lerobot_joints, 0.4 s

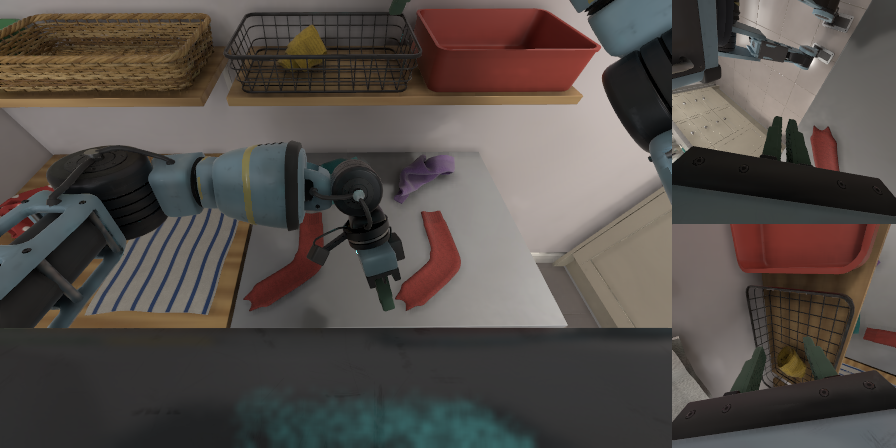R joints 115 13 -62 62 63 -89 -62, 674 -91 468, 60 15 -79, -76 -22 -62, 53. L joints 93 10 -93 98 -71 71 3, 287 -86 139, -49 -28 -82, 84 10 -54, 8. Torso joints 485. Base. Head 0 54. Camera 129 0 578, 59 0 -81, 0 -100 0
{"right_j1.pos": 114.7, "right_j2.pos": 13.3, "right_j3.pos": -61.6, "right_j4.pos": 61.8, "right_j5.pos": 63.1, "right_j6.pos": -88.5, "right_j7.pos": -62.1, "right_grip.pos": 48, "left_j1.pos": 92.9, "left_j2.pos": 9.7, "left_j3.pos": -93.0, "left_j4.pos": 98.2, "left_j5.pos": -71.1, "left_j6.pos": 71.2, "left_j7.pos": 3.5, "left_grip.pos": 7, "t1.pos": 484.9, "forward.pos": 0.0, "left.pos": 0.0, "turn_left.pos": 0.0, "pan.pos": 0.0, "tilt.pos": 53.9}

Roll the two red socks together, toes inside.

{"right_j1.pos": 114.6, "right_j2.pos": 13.4, "right_j3.pos": -61.6, "right_j4.pos": 61.8, "right_j5.pos": 63.1, "right_j6.pos": -88.5, "right_j7.pos": -62.1, "right_grip.pos": 48, "left_j1.pos": 93.0, "left_j2.pos": 2.3, "left_j3.pos": -91.9, "left_j4.pos": 95.2, "left_j5.pos": -89.1, "left_j6.pos": 81.8, "left_j7.pos": -9.2, "left_grip.pos": 8, "t1.pos": 485.2, "forward.pos": 0.0, "left.pos": 0.0, "turn_left.pos": 0.0, "pan.pos": 0.0, "tilt.pos": 53.9}
